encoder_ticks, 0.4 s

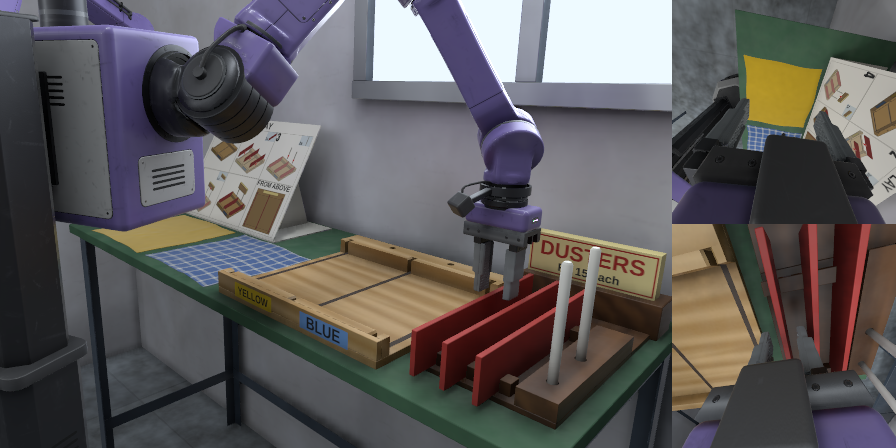R joints 152 25 -56 115 29 -36 -45, 258 -578 67, 0 0 -100, -38 -93 0, 36. L joints 153 16 1 87 6 -78 89, 541 333 251, 0 0 -100, 92 -40 0, 94. Torso joints 730. Base. Camera -526 -658 349, 89 38 -25, 40 -92 2
3781,2332,1413,3361,2374,1642,1541,36,3791,2231,2059,3039,2114,1160,3058,94,730,0,0,2048

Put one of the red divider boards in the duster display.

3762,2365,1429,3353,2368,1680,1526,36,3791,2231,2059,3039,2114,1160,3058,94,730,0,0,2048
